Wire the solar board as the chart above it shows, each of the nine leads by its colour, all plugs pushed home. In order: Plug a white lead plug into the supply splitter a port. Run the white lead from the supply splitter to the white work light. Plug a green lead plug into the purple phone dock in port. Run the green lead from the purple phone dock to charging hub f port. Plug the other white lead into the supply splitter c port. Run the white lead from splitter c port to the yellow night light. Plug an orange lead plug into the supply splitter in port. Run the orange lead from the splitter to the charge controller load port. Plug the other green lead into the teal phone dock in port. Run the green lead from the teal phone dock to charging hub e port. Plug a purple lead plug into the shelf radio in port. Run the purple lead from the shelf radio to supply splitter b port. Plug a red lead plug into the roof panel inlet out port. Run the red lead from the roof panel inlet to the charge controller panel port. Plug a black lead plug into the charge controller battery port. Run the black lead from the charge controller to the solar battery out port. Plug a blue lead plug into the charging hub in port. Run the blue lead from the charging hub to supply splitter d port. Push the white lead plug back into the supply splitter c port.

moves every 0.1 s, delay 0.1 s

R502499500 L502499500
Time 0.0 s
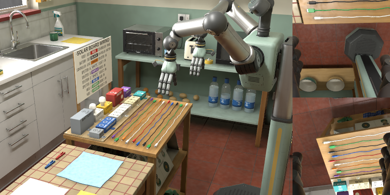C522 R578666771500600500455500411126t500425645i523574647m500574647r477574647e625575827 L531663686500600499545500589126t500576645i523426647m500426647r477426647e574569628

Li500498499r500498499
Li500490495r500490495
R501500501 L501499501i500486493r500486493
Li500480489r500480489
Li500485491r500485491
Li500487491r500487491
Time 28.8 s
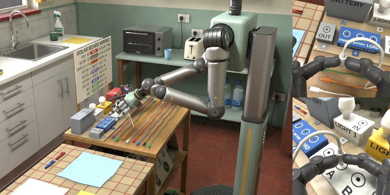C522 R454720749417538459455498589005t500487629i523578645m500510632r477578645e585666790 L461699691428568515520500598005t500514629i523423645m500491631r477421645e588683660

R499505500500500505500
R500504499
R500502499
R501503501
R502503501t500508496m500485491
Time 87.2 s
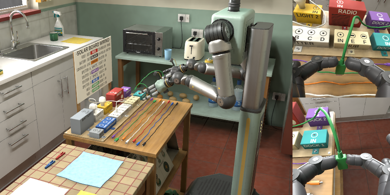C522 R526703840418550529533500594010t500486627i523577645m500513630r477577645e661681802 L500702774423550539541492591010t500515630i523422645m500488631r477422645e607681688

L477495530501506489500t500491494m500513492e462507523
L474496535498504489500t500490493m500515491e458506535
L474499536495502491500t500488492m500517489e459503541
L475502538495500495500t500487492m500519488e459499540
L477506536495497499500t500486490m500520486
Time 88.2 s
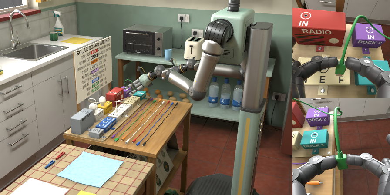C522 R526703841418550529533500594010t500486627i523577645m500513630r477577645e661682801 L476707807424556534539495592009t500515630i523422645m500488630r477422645e572681716

L498509508502496514500t500487491m500518488
L499507505502497511500t500490494i500501500m500514492r500501500
L500505503502498508500t500493496i500502501m500509495r500502500
L500502501t500493495i500501500r500501500
hold
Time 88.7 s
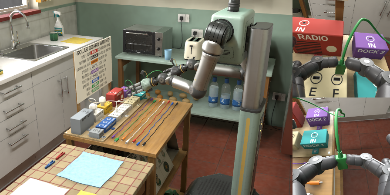C522 R526703841418550529533500594010t500486627i523577645m500513630r477577645e661682802 L475711810413538531533500594010t500515630i523423646m500488631r477424646e573681721

L501499499500500501500i500499500r500499500
hold
hold
L501504496503501499500e498501493
L502508493505502498500e499502486
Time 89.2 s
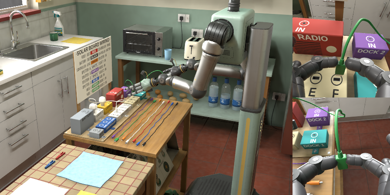C522 R526703841418550529533500594010t500486627i523577645m500513630r477577645e661682802 L475711810413537531534500594010t500515629i523422645m500488631r477423645e573681721

L501510494
L500508499
L499505500
L500501500
hold
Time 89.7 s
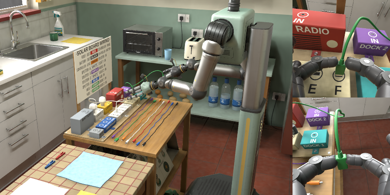C522 R526703841418550529533500594010t500486627i523577645m500513630r477577645e661681802 L475716809414537534535496594010t500515629i523422646m500488631r477423645e573681718

hold
L501501500
L500502500
L499502500
L500502500
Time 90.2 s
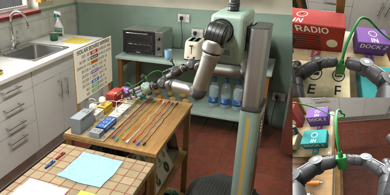C522 R526703841418550529533500594010t500486627i523577645m500513630r477577645e661681802 L474717809414537534535496594010t500515629i523422646m500488631r477423645e573681719

L501503499
L501503499m500511494r500499500
Lt500491494m500513492
L501502499t500490494m500515491
Lt500489493m500517489
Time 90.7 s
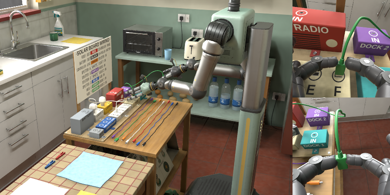C522 R526703841418550529533500594010t500486627i523577645m500513630r477577645e661681802 L474717809414537534535496594010t500515629i523422646m500488631r477422645e573681719

Lt500487492m500519488
Lt500486491m500521486
L503502498
L505501497501500499500
L506501496502499499500
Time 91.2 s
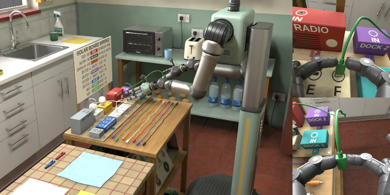C522 R526703841418550529533500594010t500486627i523577645m500513630r477577645e661681802 L474717809414537534535495594010t500515629i523422646m500488631r477422645e573681719

L505501497
L504502499
L502502500
L501503499
L502503497
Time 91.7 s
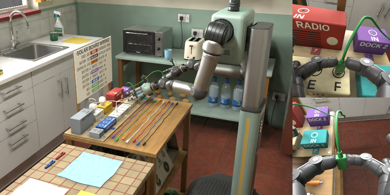C522 R526703840418550529533500594010t500486627i523577645m500513630r477577645e661681802 L476717809414537534534494594009t500515630i523422646m500488630r477422645e574681718

L502506497
L502508499
L502508499500500499500
L502506499
hold
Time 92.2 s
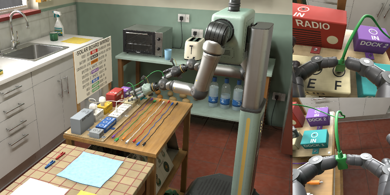C522 R526703840418550529533500594010t500486627i523577645m500513630r477577645e661681802 L476718808414537534534493594010t500515630i523422646m500488630r477422645e574681718

hold
L501506499
L500506499
L501508499
L501510498
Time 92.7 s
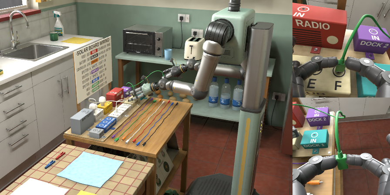C522 R526703840418550529533500594010t500486627i523577645m500513630r477577645e661681802 L476718808414537534534494594010t500515630i523422646m500488630r477421645e574681719

L502512498
L502514498
L502516497
L502517497
L502517496
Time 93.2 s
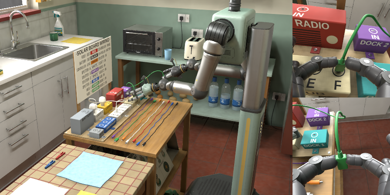C522 R526703840418550529533500594010t500486627i523577645m500513630r477577645e661681802 L476719809413536534535495594010t500515630i523422646m500488630r477421645e574681719

L502517496
hold
hold
hold
L498517494
L496518492
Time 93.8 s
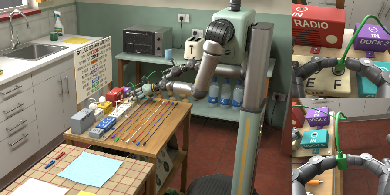C522 R526703840418550529533500594010t500486627i523577645m500513630r477577645e661681802 L476719809413536534535497594010t500515630i523422646m500487630r477420645e574681720

L496518491
L497518491
hold
L498518492
hold
hold
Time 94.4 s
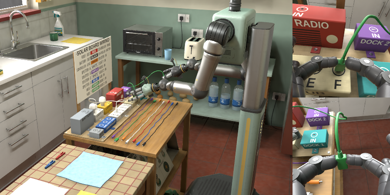C522 R526703841418550529533500594010t500486627i523577645m500513630r477577645e661681802 L476719809413536533534497594010t500515630i523422646m500487631r477421645e574681720

L497518492
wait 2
L499509495t500487492m500519488e499502493
L501501498t500491494m500514492r500501500e500501494
L501499499t500497498m500505497e501501496
Lt500501500m500499500r500499500
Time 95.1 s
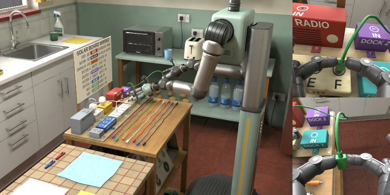C522 R525703841418550529533500594010t500486627i523577645m500513630r477577645e661682802 L476719809413538533534497594010t500515630i523422646m500488631r477421645e574681719

hold
Lt500502500
L501501499t500502500m500498500
Lt500504500m500497500r500499499
Lt500505500i500492496m500495500r500493496
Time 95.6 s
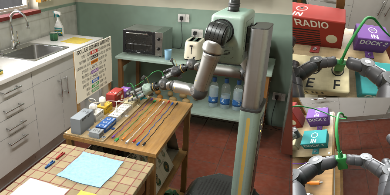C522 R526703841418550529533500594010t500486627i523577645m500513630r477577645e661681802 L476718809414538534534494594013t500517630i523422646m500486631r477420645e574681719

Li500486492r500490494
Lt500502500i500486492r500481487
Li500487491r500480487
Li500487491r500480486
Li500490492r500485488
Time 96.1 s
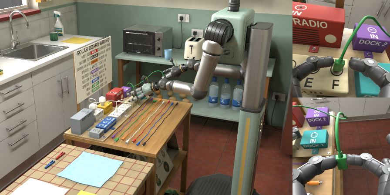C522 R526703841418550529533500594010t500486627i523577645m500513630r477577645e661681802 L476719809414538534534494594021t500520629i523407636m500482631r477404635e574681719

L500498498499500501500r500486487
L500497499497500502500i500497497r500489488
L499497499r500499499
L498498499499500500500r500506506
L498499499
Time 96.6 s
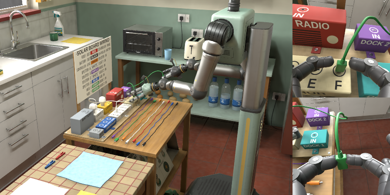C522 R526703841418550529533500594010t500486627i523577645m500513630r477577645e661681802 L476718808413537533534497594022t500521630i523398629m500481631r477391623e574681719

hold
hold
hold
L501499501r500497497
L500499502t500498500m500502500r500498498
L500499501t500495500m500505500
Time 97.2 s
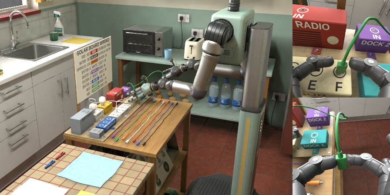C522 R526703841418550529533500594010t500486627i523577645m500513630r477577645e661681802 L475718809413538533534497594022t500521630i523398629m500481631r477400631e573681719

Lm500505500
Lt500495500m500505500
Lm500505500
Lt500497500m500505500
Lt500496499m500505499
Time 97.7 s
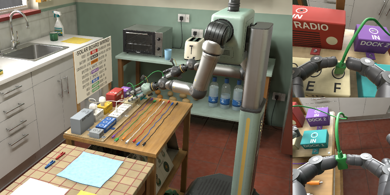C522 R526703841418550529533500594010t500486627i523577645m500513630r477577645e661681802 L475718809413538533534497594010t500515630i523398629m500487631r477400632e573681720

Lt500496499m500501499
Lt500499498m500503498
Lt500496497i500502502m500509496r500500499
Lt500493495i500505504m500513493r500503502
Li500506505m500513492r500506504
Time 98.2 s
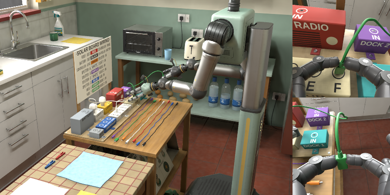C522 R526703841418550529533500594010t500486627i523577645m500513630r477577645e661681802 L475718809413538533534497594004t500513629i523398629m500491630r477401632e573681720

Lt500491495i500506505m500514492r500505504
L501501499t500490495i500506505m500515491r500503502
L500502498t500490494i500507505m500516490r500501501
L501505498t500490494i500507504
L502507498i500507504r500502501
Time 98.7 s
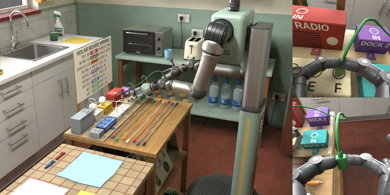C522 R526703841418550529533500594010t500486627i523577645m500513630r477577645e661681802 L475718809413537533534497594000t500511628i523407636m500493629r477410639e573681719

Li500507504r500501501
L501506499i500507504r500501501
Li500506503r500502501
Li500506503r500501500
Li500505503
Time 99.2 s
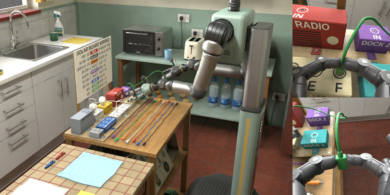C522 R526703840418550529533500594010t500486627i523577645m500513630r477577645e661681802 L475719809413537533534497594000t500511628i523417642m500493629r477411640e573681720

hold
hold
L500505499
L499506500
L500507499
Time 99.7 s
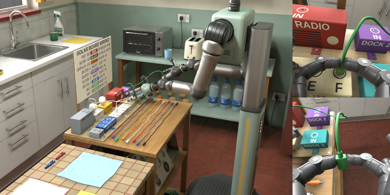C522 R526703840418550529533500594010t500486627i523577645m500513630r477577645e661681802 L475719809413537533534497594000t500511628i523422645m500493629r477416643e573681720

L501509499
L502512499
L503514498
L503516498
Rt500512492m500481490 L503517498
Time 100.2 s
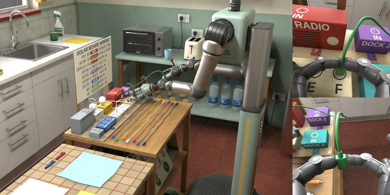C522 R526703840418550529533500594010t500486627i523577645m500513630r477577645e661681802 L474719809413536533534497594000t500511627i523422645m500493629r477416643e573680720

L503518498
hold
hold
L504518497
L505518497
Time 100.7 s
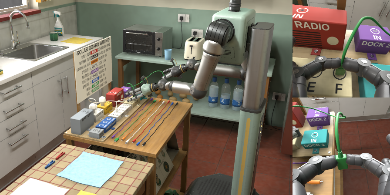C522 R526703840418550529533500594010t500486627i523577645m500513630r477577645e661681802 L475719809413536533534497594000t500511627i523422645m500493628r477416643e573680720

L505519497
L505520497
hold
hold
L499501501500500500500
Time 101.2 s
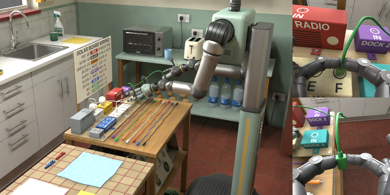C522 R526703840418550529533500594010t500486627i523577645m500513630r477577645e661681802 L475719809413536533534497594000t500511627i523422645m500493628r477416643e573681720

hold
hold
hold
hold
L501502499
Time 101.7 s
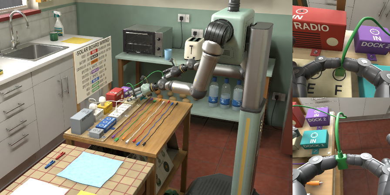C522 R526703841418550529533500594010t500486627i523577645m500513630r477577645e661682802 L474719809413536533534497594000t500511628i523422645m500493629r477416643e573681720

hold
Lt500489493m500519488
hold
Li500499499m500518489r500495497
Lt500496497i500491495m500508495r500493496
Lt500506500i500483490m500494500r500481486
Lt500511502i500482489m500487502r500488491
